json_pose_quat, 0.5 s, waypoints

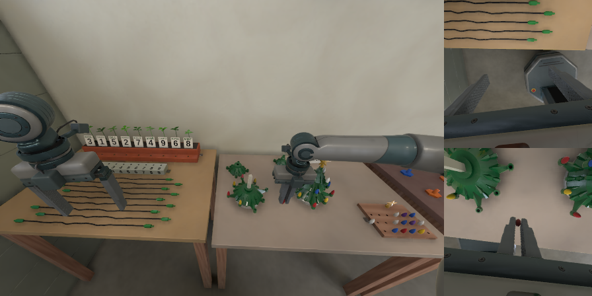R 475 -303 861, 0 -1 -100, -16 -99 1, 12. L 416 301 1014, 0 0 -100, 0 -100 0, 128. Base. Camera 142 -11 1374, 81 -10 -58, -12 -99 0
{"right": {"position": [0.475, -0.303, 0.861], "rotation": [0.004, 0.997, -0.081, -0.001], "gripper": 0.012}, "left": {"position": [0.416, 0.301, 1.014], "rotation": [0.001, -1.000, 0.000, 0.001], "gripper": 0.128}, "base": [0.000, 0.000, 0.000]}

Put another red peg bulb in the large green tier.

{"right": {"position": [0.489, -0.197, 0.841], "rotation": [-0.001, 0.997, -0.080, -0.002], "gripper": 0.011}, "left": {"rotation": [0.000, -1.000, -0.001, 0.001]}, "base": [0.000, -0.001, 0.000]}
